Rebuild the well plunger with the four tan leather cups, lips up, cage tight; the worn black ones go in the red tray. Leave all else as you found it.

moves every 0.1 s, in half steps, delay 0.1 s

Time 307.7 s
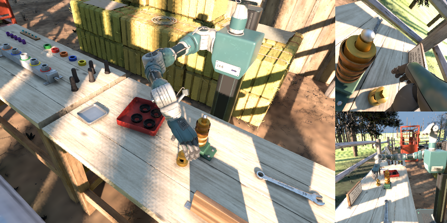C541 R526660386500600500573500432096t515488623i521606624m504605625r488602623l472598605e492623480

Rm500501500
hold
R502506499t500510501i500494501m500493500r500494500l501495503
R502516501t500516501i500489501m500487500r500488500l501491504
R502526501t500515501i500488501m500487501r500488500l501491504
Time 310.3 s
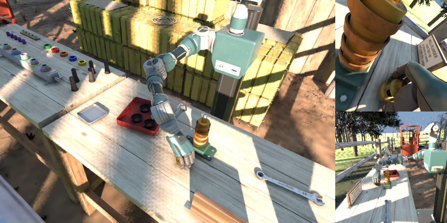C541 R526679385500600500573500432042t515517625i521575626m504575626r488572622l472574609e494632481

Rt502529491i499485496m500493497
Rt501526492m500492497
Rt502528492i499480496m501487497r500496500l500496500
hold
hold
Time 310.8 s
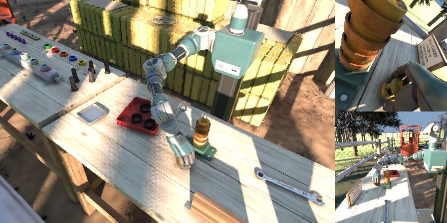C541 R525679386500600500573500432039t516522624i521576625m504576625r488571622l472574609e493632481

Rt502529491m500488497
hold
R502494501
R502476501501498502500
R502452501501494502500
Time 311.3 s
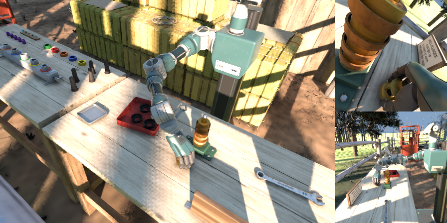C541 R525679386500600500573500432039t516521624i521575626m503575625r488568622l472571609e493632481

R504416501498486501500
R507392504500478500500
R510374506500470500500
R515370510500462500500e520432468
R521370517500456500500e526428466
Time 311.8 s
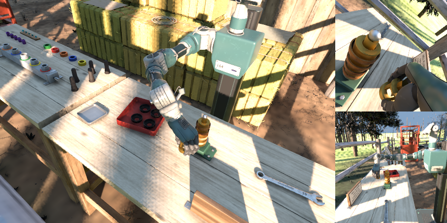C541 R526656386500600500584500445039t516521624i521575626m503575625r488568622l472571609e494623478

R528372526500454500500
R542382538500456500500t501529491i500482495m501489497
R553400550500460500500
R562436560500466500500e497478505
R564472561500472500500e487496514
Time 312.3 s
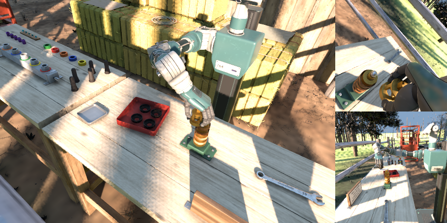C541 R535627395500600500598500479039t515521624i521574625m504576626r488568622l472571609e499608473

R551504550502482501500
R536520534502490499500
R519518518502496499500
hold
hold
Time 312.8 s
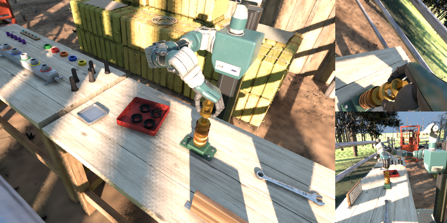C541 R544628405500600500600500491039t515521624i521574625m504576626r488568622l472571609e496609475

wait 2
R502510501
R503520503
R501528504
R502524501
R502526501
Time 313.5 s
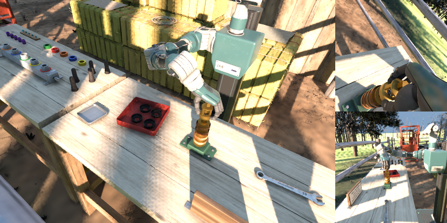C541 R544633405500600500600500491039t515521624i521574625m504576626r488568622l472571609e495612476

R504524499
R502514501
hold
hold
R504498499500522500500
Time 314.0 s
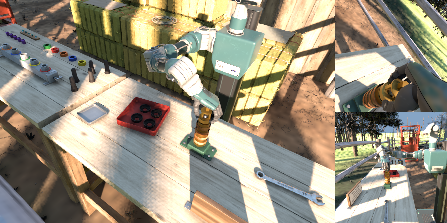C541 R544637405500600500600500491039t514521624i521574625m504576626r488568622l472571609e494615477

R504496499500550500500t502526493i499484497e473500530
R504498499500584500500t502525493i499485497m501490497
R503498497501606502500t502524494
R503498497498612501500t502523494i499486497e460474552
R503498497498610501500t502522494
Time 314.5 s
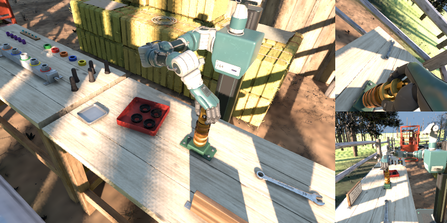C541 R544637405499600501577501437039t515521624i522574625m504576625r488568622l472571609e487614485

R501500498500606500500m500491498e488472518
R501500498500606500500e506482492
R501500498500610500500
R501500498500616500500
R501500498500620500500e547454444
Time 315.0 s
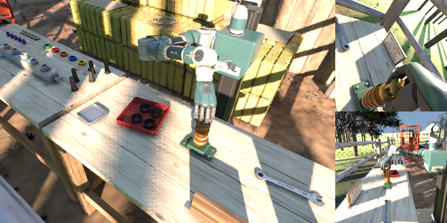C541 R545637404500600500497500400039t516520624i522574625m504575625r488568622l472571609e486607488

R499500498500622500500e563450433
R501500498500622500500e575430434
R502500499500622500500e588410441
R502500499502622499500e599392452
R501500502502622499500e606412455
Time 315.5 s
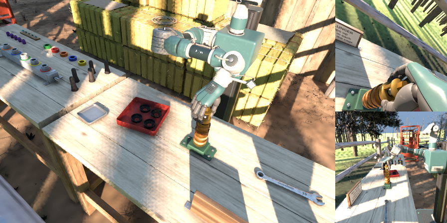C541 R544637404500600500412500452039t516520624i522574625m504575625r488568622l472571609e501592473

R501500502500622500500
R501500502500622500500e585494454
R501500504502610499500e580488466
R503500503500588500500e571476479
R503500503500558500500e548484487
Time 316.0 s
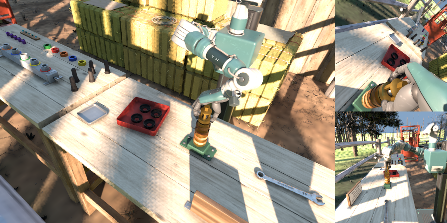C541 R543637403500600500413499548039t516520624i522574625m504575625r488568622l472571609e524580463

R503500503499528498500
R505500503499508498500
hold
hold
R503500503t501518496i499489498m500493498
R503502503500492500500t500507499i499496499m500497499
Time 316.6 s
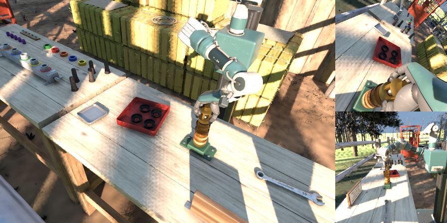C541 R543637403499600500424500565039t516520624i522574625m504575626r488568622l472571609e530578462

R503502503500474500500t500499500i500501500m500501500e485504504
R503502503499450498500i500501500r500502500l500502500e465508509
R502502501499418498500t499498500i500501500m500502500r500503500l500503500e438520517
R502500501499394498500t499498500i500501500m500503500r500503500l500503500e423516529
R504498499498382501500t499497500i500503500m500504500r500504500l500504500e428484547
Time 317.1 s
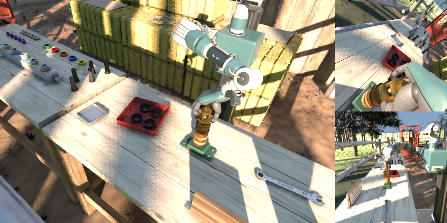C541 R544637404500600500404500529045t516517624i522577625m504577626r488570622l472573609e524579464

R504496501498378501500e431466560
R505496503498378501500i500501500m500500499r500507500l500507500
R503498503500380500500m500499500r500506500
R501500502500380500500i499499500m500499500
R501500502500380500500
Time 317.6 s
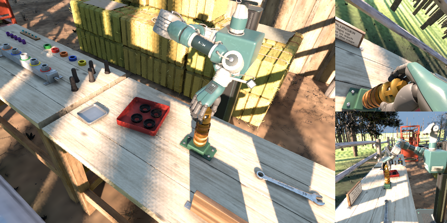C541 R544637404500600500426500433050t516515624i522579625m504580625r488578622l472581609e505576478

R503498503500382500500
R503500503499388498500e435550557
R502500501499394498500
R500500500499400498500
R500500500499402498500
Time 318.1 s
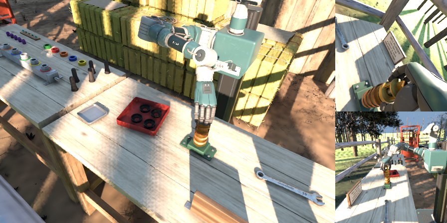C541 R544637404499600500514501401049t516515624i521579625m504579625r488579622l472581609e487587492

R502500499499402498500e487576491
R502500501500402500500e502598468
R501502502500398500500
R501502502500390500500t499502500i500499500m500499500r500499500l500499500
R501498502500384500500t499505500i500495500m500495500r500495500l500495500
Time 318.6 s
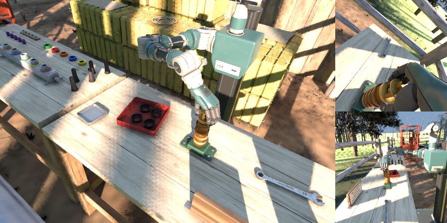C541 R544637404500600500584500445049t516515624i521578625m504579625r488579622l472581609e485606488

R504498501500380500500t500505500
R502498501498394501500t500505500i501500500m500495500r500495500l501495500
R502500501498418501500t500502500i500499500m500500499r500495500l501495500
R502500501501466502500t499510498i500495499m500500499
R502500501501516502500t500516497i499491499m500497499l500498500e490496509
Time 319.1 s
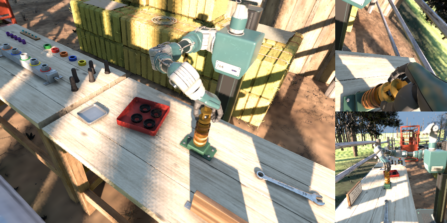C541 R544637405501600500596499527043t516517625i521576626m504576625r488571622l473573609e500610471

R502500501501566502500t500518496m500496499
R502500501499600502500t501518496i499491498m500495499
R504500499501616502500t501517497m500494499r500499500l500499500e431494581
R504500499500618500500i500490498
R504500499500614500500
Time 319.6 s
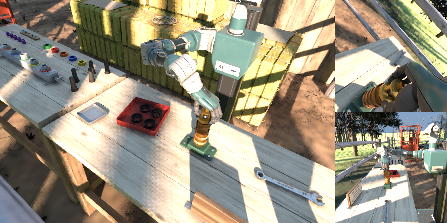C541 R544637405500600501592501461041t515520624i521575625m503576625r488570622l473572609e490609482

R504500499498608501500
R503500497498604501500
R503500497500602500500
R501500498500602500500e512458491
R501500498500608500500
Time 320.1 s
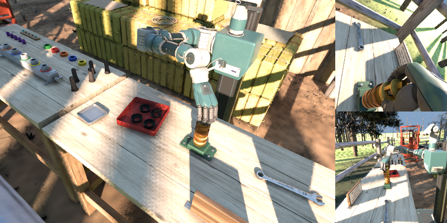C541 R544637404500600500526500403040t514520624i522575625m503576625r488569622l473572609e484599492

R501500498500614500500
R501500498500618500500
R501500498500620500500e568464432
R499500498500622500500
R502502499500622500500e592454434
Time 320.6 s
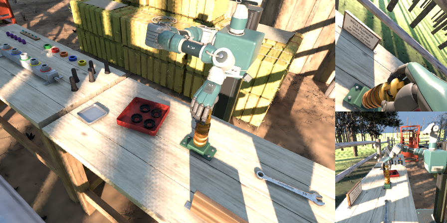C541 R544637404500600500434500425040t515520624i522575625m503575625r488569622l473572609e495589480

R502502499502622499500e604430447
R500500500500622500500
R500500500500622500500t503517497i498491499m501494499
R501502502502620499500e578514452
R501502502502604499500e576490467
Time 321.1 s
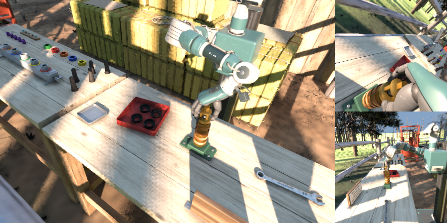C541 R544637403500600500402500519040t514520624i522575625m503575625r488569622l473572609e517581466

R503502503500582500500e565480480
R502502501500550500500
Rt501515497
R502502501499504498500t501516496i499489498e504498499
hold
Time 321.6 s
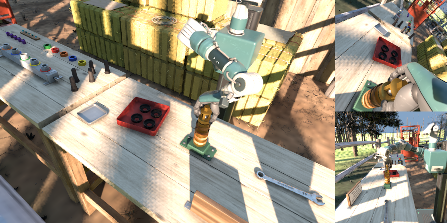C541 R543637403499600500424499565040t516520624i522575626m503575625r488569622l473572609e530579462

hold
hold
R502502501500498500500t500511498i499493499m501496499
R502502501500494500500t500503500i500498500m500499500
R502502501500476500500t500499500i500501500m500501500r500501500l500501500e483504507
R502502501499452498500t500499500i500501500m500501500r500502500l500502500e463510510
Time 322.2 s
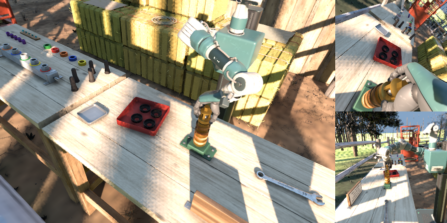C541 R543638404499600500422499563042t516519624i522576626m503576625r488569622l473572609e530578462

R502500501499420498500t500498500i500502500m500502500r500503500l500503500e439518519
R502498501498394501500t500498500i500502500m500502500r500503500l500503500e424512531
R502496501498382501500t500497500i500503500m500503500r500503500l500503500e428482549
R503496503498380501500m500501500e431466560
R503496503498380501500i499500500r500506500l500506500
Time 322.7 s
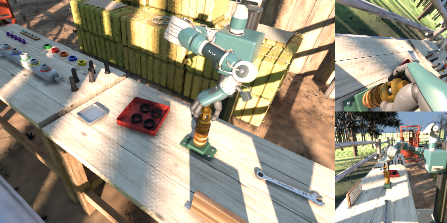C541 R544638403500600500401500488049t516516624i522580626m503580626r488574622l472576609e516579468

R503498503500378500500t499499500
R502500501500378500500m501499500
R502500501500380500500
R503500503498384501500
R501500504500388500500e435550557
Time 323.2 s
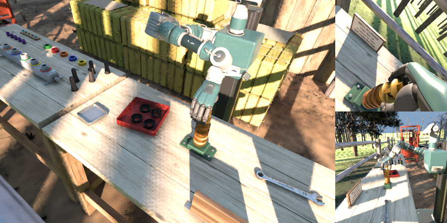C541 R544637404500600501460500408049t515515624i521579626m504579626r488579622l472581609e496580484

R501500502500394500500
R502500499499400498500
R502502499499402498500
R500500500500404500500e487576491
R500500500500402500500e502592470
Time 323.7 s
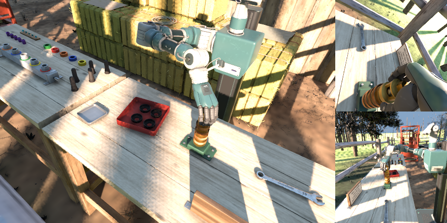C541 R544637404500600500546500411049t515515624i521579626m504579626r488579622l472581609e484593493

R501502502502396499500e520590451
R501502502502390499500t500502500i500499500m500498500r500499500l500499500
R502498501500384500500t500506500i500495500m500494500r500495500l500496500
R504500501498380501500i500495500l500496500
R502500501498394501500t500505500i500498500m500500499r500495500l500496500
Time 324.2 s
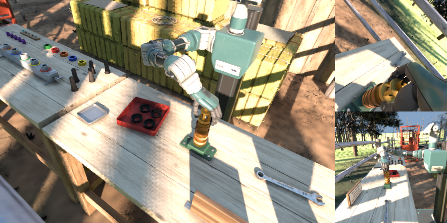C541 R544637404500600500598500483044t515518624i521577626m504576626r488576622l472579609e490610481

R502500501500418500500i500498499m500498499r500495500l500494500e564486439
R502500501501466502500t499512498i500495499m500497499
R504498501501518504500t500518496i500491498m500495499
R502500501499566504500t500519496
R502500501499600502500i499491499m500495499r500498500l500499500e432504568
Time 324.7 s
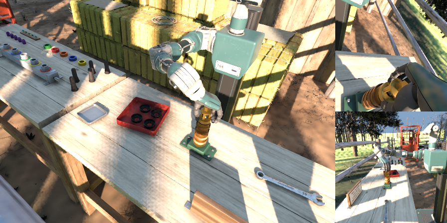C541 R544637404500600501599500516041t514519624i522575625m504575625r488570622l472572609e500609471

R502498501498616501500
R504498501498618501500m500494499
R504500499498614501500t503517497e457464563
R504500499498608501500
R504500499500604500500
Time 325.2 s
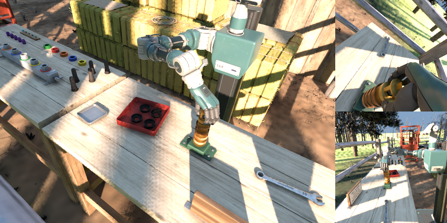C541 R544637404500600500570500429041t514519624i521575626m504575625r488569622l472571609e485607488

R504500499500602500500
R503500497500602500500e512462491
R503500497500606500500
R503500497500612500500
R501500498500618500500
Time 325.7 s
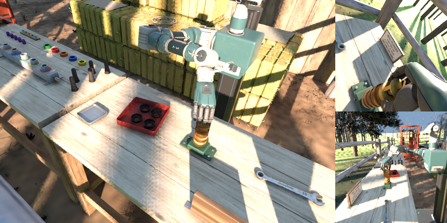C541 R544638404500600500490500401041t515519624i521575626m504575625r488569622l472571609e486595489

R501500498500622500500e570460431
R501500498502624499500
R502500499502622499500e593454431
R502502499502622499500e605432444
R502500499502622499500
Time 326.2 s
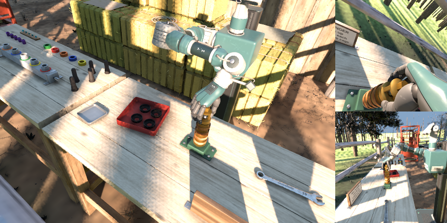C541 R544638404500600500410500457041t515519625i521575626m504574625r488569622l472571609e503586474

R500500500502624499500
R500502500504622499500e580512451
R502502501502606499500e578488466
R503500503502584499500e567480480
R503500503501552498500
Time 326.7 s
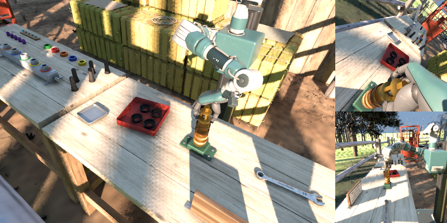C541 R543638403499600500414499551041t514519624i521575626m503575625r488568622l472571609e525580463

Re519498495
hold
hold
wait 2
Rt501511498i500493499m501496499
R502502501500496500500t500503500i500498500m500499500
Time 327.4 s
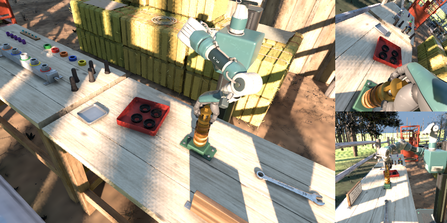C541 R543638404500600500423500564041t515519625i521575626m504575625r488569622l472571609e530578462

R502502501500476500500t500499500i500501500m500501500r500501500l500501500e485504504
R502502501498452501500t500499500i500501500m500501500r500502500l500502500e465508509
R502500501498420501500t500498500i500502500m500502500r500503500l500503500e439518519
R502498499498396501500t500497500i500502500m500502500r500503500l500503500e427514528
R502496501498382501500t500496500i500503500m500504500r500504500l500504500e430482546
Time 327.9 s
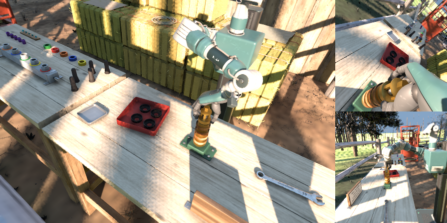C541 R544638404500600500407500538045t515517625i521578626m504577626r488570622l472573609e524580464

R502496501498380501500i500501500m500503500e433466558
R503496503500380500500m500501500r500505500l500505500
R503500503500380500500t500500499m500499500r500506500l500505500
R503500503500380500500t500501500r500504500
R503500503500380500500i500499500
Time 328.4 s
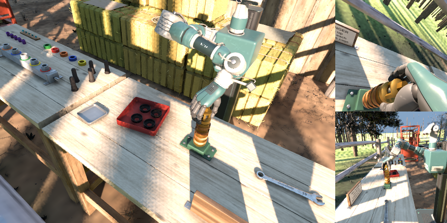C541 R544638404500600500420500440051t515514624i521580626m504580626r488577622l472580609e505577477

R503498503500382500500
R501500502500384500500e433552560
R501502502500392500500
R502500499499398498500
R502502501499402498500
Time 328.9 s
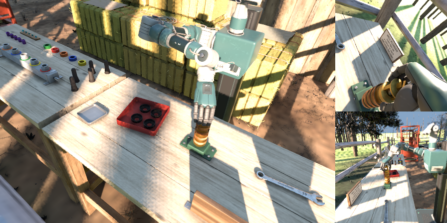C541 R544638404499600500507500400049t515515625i521579626m504579626r488579622l472581609e487587492

R500500500499404498500e487578491
R500500500500402500500e504598468
R501502502502394501500e525610441
R501502502502384501500t500502500i500497500m500497500r500498500l500498500
R502500501500380500500t500505500i500494500m500494500r500495500l500496500
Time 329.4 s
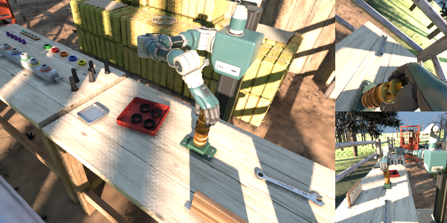C541 R544638404499600500580501440049t515515625i521579626m504579626r488579622l472581609e486608487

R502500501500380500500i500494500r500495500l500496500
R502500501500398500500t500505500i500499500m500494500r500495500l500496500
R502498501500426500500t500505499i499496499m501498499r500494500l500493500
R502500501498478501500t500512498i499493499m501497499
R502500501499528502500t499519496i500490498m501496498
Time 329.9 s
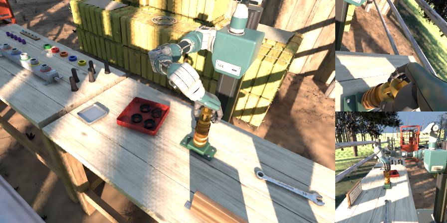C541 R544638404501600500597499524042t517517625i521575626m504574626r488572622l472575609e501611471

R502500501501574502500t499517497i500493499
R502500501501602502500t500512498i500494499m500497499
R504500499500616500500
R504500499498618501500t502514498i499493499m500495499
R504500499498614501500t502515497i499491498m500494499
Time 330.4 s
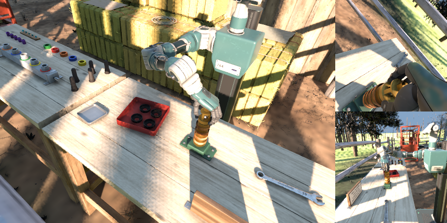C541 R544638405500600500594500466041t515519624i522574626m504575625r488569622l472571609e490614482

R504500499500606500500t502513498i499492499e469414552
R501500498500602500500t502515497i499491498
R501500498500602500500t502514498i499493499m500495499e502408516
R503500497499604498500t500515497i499491498m500494498
R501500498499608498500t500513497m500495498e532440473
